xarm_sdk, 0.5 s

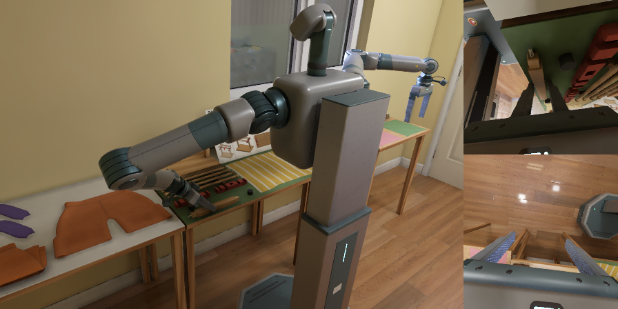R 84 -821 1069, 0 0 -100, 0 100 0, 128. L 317 256 803, -1 -70 -71, 100 -1 0, 34. Base. Camera -695 867 1622, 73 -52 -44, -57 -82 2
right.set_servo_cartesian([84.1, -821.0, 1068.7, 179.9, -0.1, -180.0])
right.set_gripper_position(850)
left.set_servo_cartesian([316.9, 256.4, 803.1, -179.8, 44.8, 89.6])
left.set_gripper_position(226)
base.move(0.0, 0.0, 0.0)

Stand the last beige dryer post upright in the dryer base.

right.set_servo_cartesian([83.9, -820.8, 1068.8, 179.9, 0.0, -180.0])
left.set_servo_cartesian([317.1, 256.1, 802.0, -179.9, 44.7, 89.7])
left.set_gripper_position(0)
base.move(-0.2, 0.2, 0.0)
